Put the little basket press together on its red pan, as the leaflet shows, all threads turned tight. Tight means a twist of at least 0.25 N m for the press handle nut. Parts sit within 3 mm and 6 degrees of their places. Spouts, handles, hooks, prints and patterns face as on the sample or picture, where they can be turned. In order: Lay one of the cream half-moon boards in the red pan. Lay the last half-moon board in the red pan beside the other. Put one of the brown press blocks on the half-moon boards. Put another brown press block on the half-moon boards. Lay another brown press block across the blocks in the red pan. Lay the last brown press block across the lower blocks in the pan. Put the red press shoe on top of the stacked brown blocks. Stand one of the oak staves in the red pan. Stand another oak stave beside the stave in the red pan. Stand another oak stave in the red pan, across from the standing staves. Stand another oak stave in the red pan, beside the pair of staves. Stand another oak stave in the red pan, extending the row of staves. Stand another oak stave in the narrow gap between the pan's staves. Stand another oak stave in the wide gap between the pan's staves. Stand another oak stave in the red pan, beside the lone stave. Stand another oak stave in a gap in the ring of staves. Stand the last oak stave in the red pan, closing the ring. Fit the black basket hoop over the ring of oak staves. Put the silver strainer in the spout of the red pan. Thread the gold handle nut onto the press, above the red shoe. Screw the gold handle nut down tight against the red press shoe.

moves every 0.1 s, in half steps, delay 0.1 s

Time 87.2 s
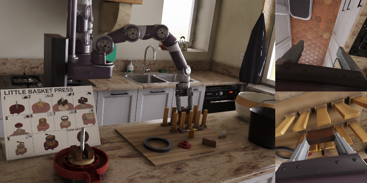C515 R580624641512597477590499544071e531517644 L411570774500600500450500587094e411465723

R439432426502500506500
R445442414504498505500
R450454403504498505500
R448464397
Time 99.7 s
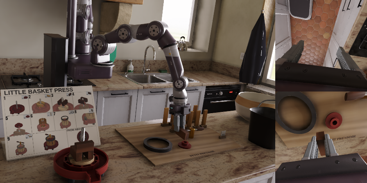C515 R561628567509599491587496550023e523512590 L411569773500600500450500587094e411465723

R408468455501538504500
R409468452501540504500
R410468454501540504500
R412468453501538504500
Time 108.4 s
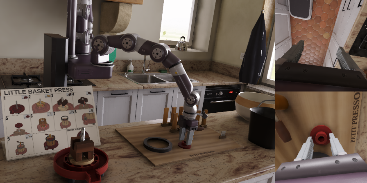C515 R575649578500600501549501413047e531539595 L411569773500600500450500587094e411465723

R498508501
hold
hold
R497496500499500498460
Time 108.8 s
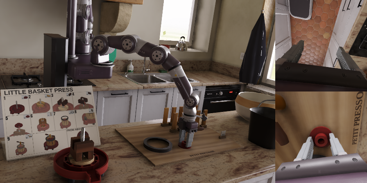C515 R575651578500600500549500413047e531542595 L411569773500600500450500587094e411465723

R497498500500500500460
R498498501500500500469
hold
R498494501
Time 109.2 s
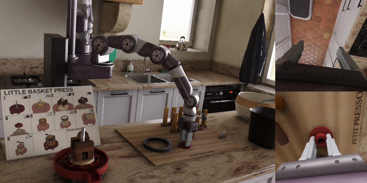C515 R575651578500600500549500413031e531542595 L411569773500600500450500587094e411465723

R498474501
R493450497500498500500
R467432482500492500500
R437426464500484500500
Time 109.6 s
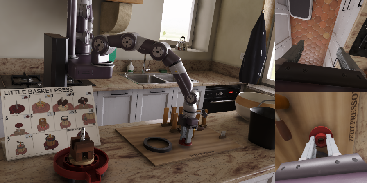C515 R574645577500600500550500413031e530537595 L411569773500600500450500587094e411465723

R415432450500480500500
R405446443501478502500
R400458439501476502500
R401462441500474503500
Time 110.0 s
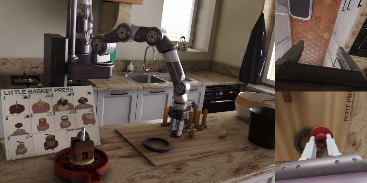C515 R557633566501600500562500421031e523520588 L411569773500600500450500587094e411465723

R401462441500474503500e449446453 Le500502500
R401460441498474501500
R401460441500474500500
R399462442500474500500
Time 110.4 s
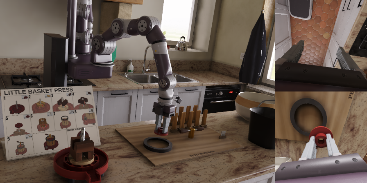C515 R538625554501600500575499434031e512508579 L411569773500600500450500587094e411465723

R398462440500476503500
R401462441500476503500
R401462441500474503500
R401462441500474500500
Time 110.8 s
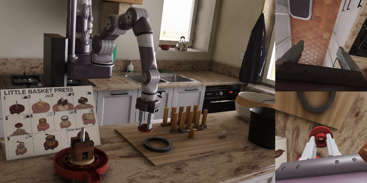C515 R517618541501600500586500449031e498501571 L411569773500600500450500587094e411465723

R402462440500474500500
R402460440498476501500
R402460440498476501500
R402462443498474501500
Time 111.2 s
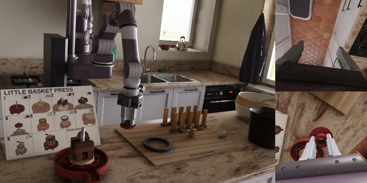C515 R497610529501600500594499465031e484496566 L411569773500600500450500587094e411465723

R402462440498474501500
R402462440500474503500
R401462438501474502500
R400464439500474500500
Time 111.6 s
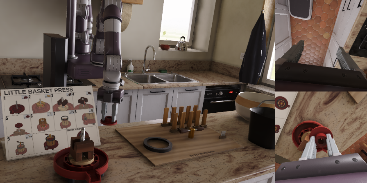C515 R477603516500600500598500483031e470494563 L411569773500600500450500587094e411465723

R402472440498476501500
R407484443498476501500
R436508462498484501500
R468528483498492501500
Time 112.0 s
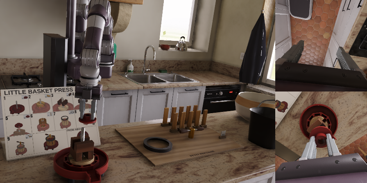C515 R458599504501600501600499499031e459497559 L410569773500600500450500587094e411465723

R492524496
R501508502
hold
hold
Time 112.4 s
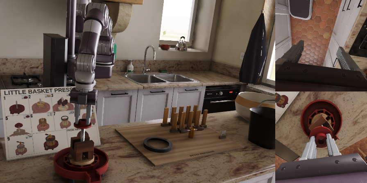C515 R456604503500600500600500501031e457501556 L411569773500600500450500587094e411465723

hold
hold
hold
R501496504
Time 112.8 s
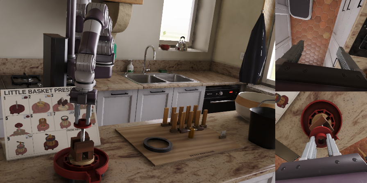C515 R456604503500600500600500501031e457501556 L410569773500600500450500587094e411465723

hold
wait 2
R501498504
R504502505
R504506505498500501500
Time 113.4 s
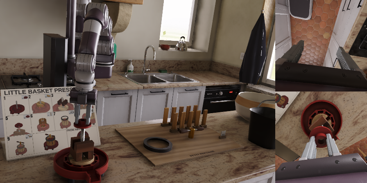C515 R456604503500600500600500501031e457501556 L411569773500600500450500587094e411465723

R504508505
R504508505
R502508503
R501514502
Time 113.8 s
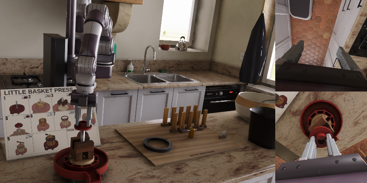C515 R456606503500600499600500501031e457502556 L411569773500600500450500587094e411465723

R500522503
R501526504
R501526504
R501526504
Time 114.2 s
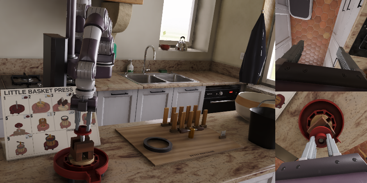C515 R456611503500600499600500501031e457505554 L411569773500600500450500587094e411465723

R501526502
R501526502
R501524504
R501512504
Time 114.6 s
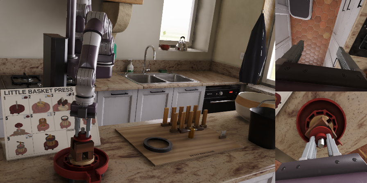C515 R456618503500600500600500501031e457510552 L411569773500600500450500587094e411465723

hold
hold
hold
R501498502500500500510
hold
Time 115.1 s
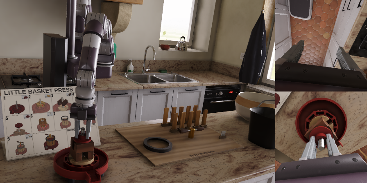C515 R456619504500600499600500501031e457511552 L411569773500600500450500587094e411465723

hold
R501498504
R501496504
R501478504
R502456503
R505430506500498500500
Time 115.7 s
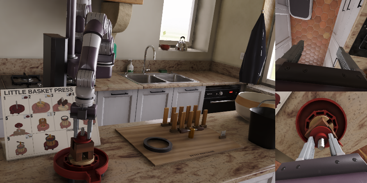C515 R456618504500600499600500501041e457510552 L411569773500600500450500587094e411465723

R514416517500494500500
R538424539502484499500
R564446565503474498481
R580472580503468498500
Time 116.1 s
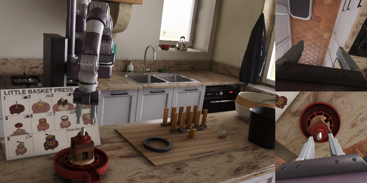C515 R460603507500600499600500507041e459498558 L410569773500600500450500587094e411465723

R585490584502466496500
R586502586502464496500
R586506586502464496500
R585508584502464496500
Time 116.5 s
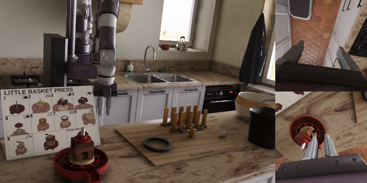C515 R476600523502600500595498530022e468489567 L411569773500600500450500587094e411465723

R586508586502464496500
R585506584502464496500
R587506583501464494500
R586508586501464494500
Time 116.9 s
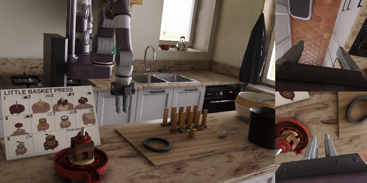C515 R494601540503600501585496553022e478485574 L411569773500600500450500587094e411465723

R586508586501464494500
R585508584503464493500
R586506581503464493500
R585506584501464494500e557500538 Le500502500
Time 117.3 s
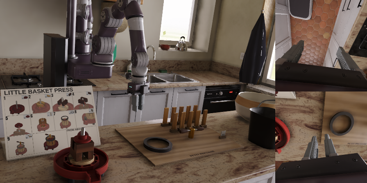C515 R512603557506600503569494572022e489484582 L411569773500600500450500587094e411465723

R585508584500464493500
R585508584500464493500
R585508584500464493500
R585506584500464493500
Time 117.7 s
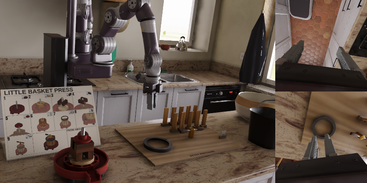C515 R529605573509600504548492587022e500485591 L411569773500600500450500587094e411465723

R587506583500464493500
R587506583500464493500
R587506583500464493500
R585508584498464494500
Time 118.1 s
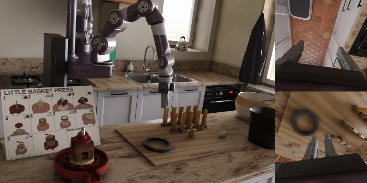C515 R547606590511599505524492597022e510488601 L411569773500600500450500587094e411465723

R587508583498464494500
R586506581500464493500
R586506581499464491500
R585506584499464491500
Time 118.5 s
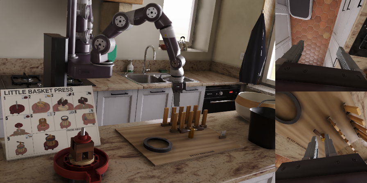C515 R565608607513599507499493600022e519494612 L411569773500600500450500587094e411465723

R585506584497464492500
R585508584497464492500
R585508584499464491500
R586506581499466491500
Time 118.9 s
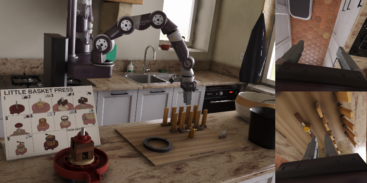C515 R582610624515599508474496596022e526502622 L411569774500600500450500587094e411465723

R581508578497468492500
R559516558498476494500
R537522535499484496500
R517516513
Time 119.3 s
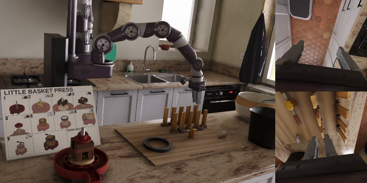C515 R598612639517598509454499589022e532514630 L411570774500600500451500587094e411465723

R502506503500498497500
hold
hold
hold
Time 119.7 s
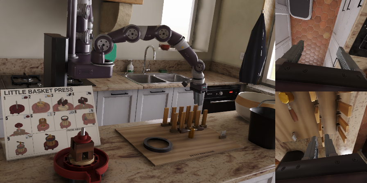C515 R600614641518598510451500587022e534517631 L411569773500600500450500587094e410465723

hold
R499500498
hold
R498498497
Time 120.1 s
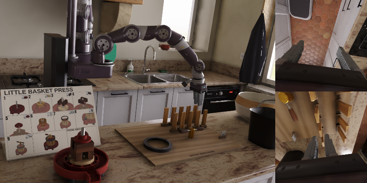C515 R600615641518598510451500587022e534517631 L411570774500600500450500587094e411465723

hold
hold
hold
R502516503
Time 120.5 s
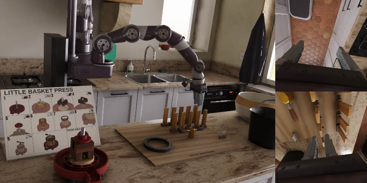C515 R600615641518598510451500587022e534517631 L411569774500600500450500587094e411465723

R508534504
R509544506499498498500
R508544504
R505536504
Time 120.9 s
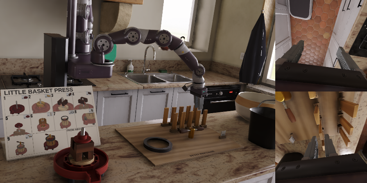C515 R602622642518598510450501587022e535523631 L411570774500600500450500587094e411465723

R504524502
R501510502
hold
hold
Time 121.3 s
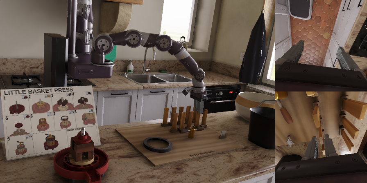C515 R603627642518598510450501587022e536529632 L411569774500600500450500587094e411465723

R497498500500500500478
hold
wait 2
R499494498
R499478498
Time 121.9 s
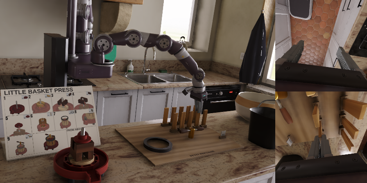C515 R603627642518598510450501587008e536529632 L411570774500600500450500587094e411465723

R499456496
R500438483
R500430463500502500500
R486438436501506502500
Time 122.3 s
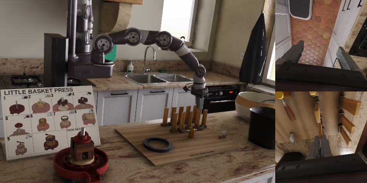C515 R603619641519598510450501587008e535523631 L411570774500600500450500587094e411465723

R465448414501512502500
R443466408500518503500
R424480412500522503500
R412492418498522504500
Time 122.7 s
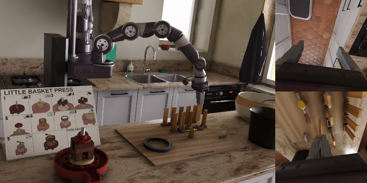C515 R598609626519598509457500590008e531510622 L411569773500600500450500587094e411465723

R408496423498524504500
R407498426498524504500
R407500426500524503500
R406500425500524503500
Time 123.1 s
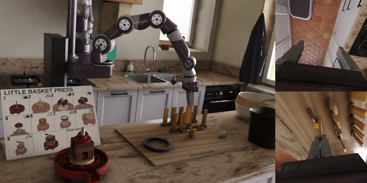C515 R580608609519598505473500596008e523499614 L411570774500600500450500587094e411465723

R403502424500524503500
R403500424500522503500
R406500425500522503500
R407500426498524504500
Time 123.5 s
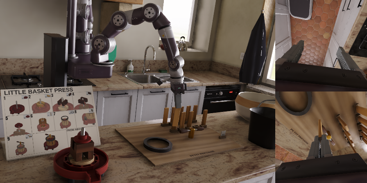C515 R561608594519598503489499599008e515493605 L411569773500600500450500587094e411465723

R406502425497524502500
R406502425498522501500
R407502426498522501500
R405502426498524501500
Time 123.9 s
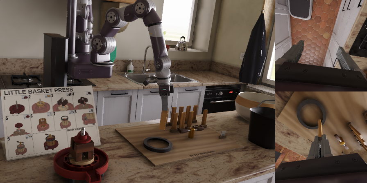C515 R543608578518598499505500600008e505489596 L411569773500600500450500587094e411465723

R407502426498524501500
R407502426498524501500
R407504426498524501500
R406504425498524501500
